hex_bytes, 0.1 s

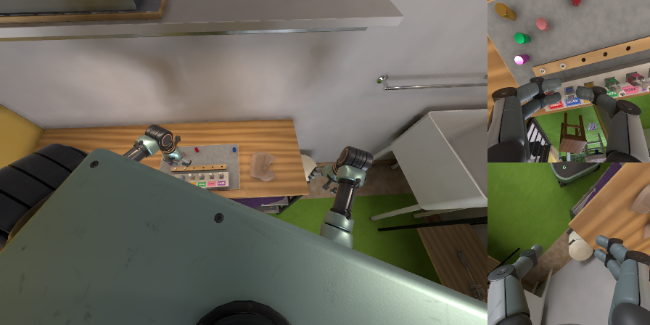R 342 702 234, 0 100 0, -76 0 65, 80, tips 0 -49 146, 12 48 146, -12 48 146. L -307 751 352, 0 100 0, 97 0 -25, 19, tips 0 18 130, 12 -18 131, -12 -18 131. Base. Head 22 64. Camera 865, 0 90 43, 100 0 0

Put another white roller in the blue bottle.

8008008008008008005D080080080080080080080080080082D7DE8D07FD80B728D9C800800800800800800800800800800800800800800
